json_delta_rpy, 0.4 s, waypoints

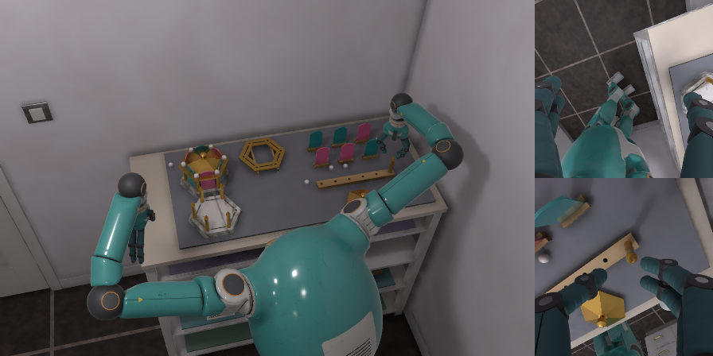R 302 -617 139, -4 -2 -100, -79 -61 4, 35, tips 0 -27 145, 12 25 147, -12 25 146. L 355 340 287, 0 0 -100, 73 -69 -1, 126, tips 0 75 145, 12 -74 147, -12 -74 147. Base. Camera -631 598 1682, 53 -37 -76, -56 -83 1

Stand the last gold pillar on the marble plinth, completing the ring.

{"right": {"position": {"x": -4.1, "y": -10.0, "z": -8.3}, "rotation": {"roll": -0.4, "pitch": 0.2, "yaw": 2.2}, "thumb": {"thumb_x": 0.0, "thumb_y": 0.0, "thumb_z": 0.2}, "index": {"index_x": 0.0, "index_y": -0.2, "index_z": 0.3}, "middle": {"middle_x": 0.0, "middle_y": -0.6, "middle_z": 0.7}}, "left": {"position": {"x": 0.1, "y": 0.1, "z": -0.2}}, "base": {"forward": -0.2, "left": 0.1, "turn_left": 0.0}}
